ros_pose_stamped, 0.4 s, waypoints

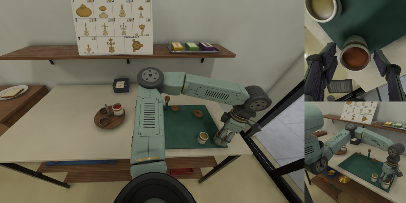R 537 -329 65, 0 0 -100, 87 -50 0, 65. Base. Camera 239 5 554, 73 4 -68, 6 -100 0
pose: {position: {x: 0.5366, y: -0.3291, z: 0.0653}, orientation: {x: -0.865, y: -0.501, z: 0.001, w: 0.001}}
gripper: {position: 0.0651}
base: {forward: 0.0000, left: 0.0000, turn_left: 0.000}

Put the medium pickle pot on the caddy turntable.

pose: {position: {x: 0.5366, y: -0.3294, z: 0.0635}, orientation: {x: -0.866, y: -0.501, z: -0.003, w: -0.001}}
gripper: {position: 0.0138}
